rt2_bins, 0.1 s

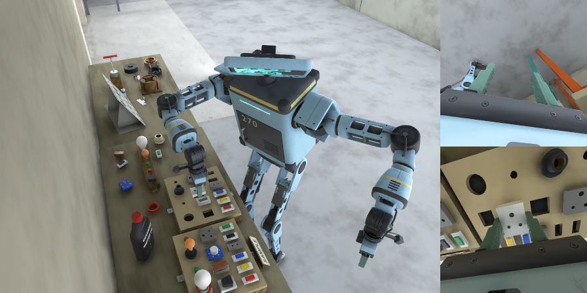R 458 -42 134, 0 -1 -100, -45 -89 1, 43. L 249 646 107, 0 1 -100, 97 24 0, 68. Base. Camera 1151 802 1258, -55 -55 -63, -70 72 -2

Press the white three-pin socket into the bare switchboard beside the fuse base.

0 131 143 122 128 128 128 178 128 128 128 128 128 128 97 128 128 128
